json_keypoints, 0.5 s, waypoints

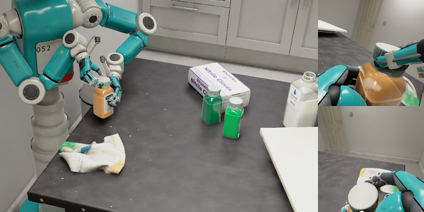R 286 97 145, 57 57 -59, 70 -71 -1, 32, tips 7 10 82, 18 53 83, 5 52 83, -6 28 37, -14 28 34. L 290 97 88, 36 -88 -31, -93 -37 -1, 44, tips 9 -4 82, 14 -58 83, 3 -58 83, -8 -59 80, -19 -58 72. Camera 1472 -399 888, -72 43 -54, 49 87 3
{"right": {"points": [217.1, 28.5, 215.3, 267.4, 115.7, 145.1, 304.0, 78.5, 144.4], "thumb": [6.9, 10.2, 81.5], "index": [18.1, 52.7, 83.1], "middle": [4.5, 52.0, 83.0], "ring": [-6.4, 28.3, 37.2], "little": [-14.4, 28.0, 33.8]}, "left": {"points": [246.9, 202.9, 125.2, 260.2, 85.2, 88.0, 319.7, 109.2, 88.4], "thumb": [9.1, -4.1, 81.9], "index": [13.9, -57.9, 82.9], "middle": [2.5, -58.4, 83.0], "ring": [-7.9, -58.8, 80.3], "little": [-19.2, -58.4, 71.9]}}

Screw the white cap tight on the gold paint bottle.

{"right": {"points": [218.6, 29.9, 215.5, 277.0, 110.0, 145.3, 302.3, 82.8, 145.2], "thumb": [17.9, 49.2, 61.5], "index": [13.4, 29.9, 75.1], "middle": [3.6, 34.1, 76.0], "ring": [-6.5, 27.7, 36.8], "little": [-14.2, 28.0, 33.9]}, "left": {"points": [247.0, 202.4, 125.4, 271.3, 88.2, 88.3, 315.9, 108.0, 88.6], "thumb": [14.3, -46.3, 65.9], "index": [13.4, -34.7, 78.9], "middle": [3.1, -45.6, 80.6], "ring": [-7.5, -50.8, 80.0], "little": [-18.6, -52.6, 73.0]}}
